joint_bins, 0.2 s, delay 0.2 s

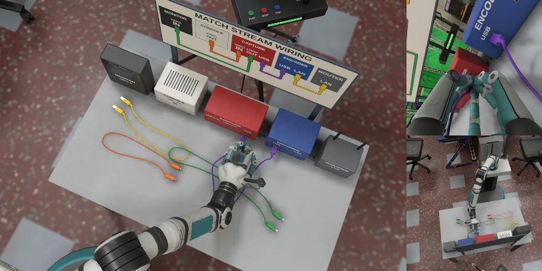R joints 33 62 85 133 52 50, 796 -307 51, 97 5 -22, -22 43 -88, 6, tips 0 -10 143, 10 -3 142, 1 6 142, -9 14 145, -12 -7 144. Torso joints 664. Base. Camera 394 -352 1403, 27 13 -95, 43 -90 0

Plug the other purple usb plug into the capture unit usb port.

128 128 128 128 128 128 14 128 128 128 128 127 129 129 129 130 128 128 129 128 128 129 128 128 128 128
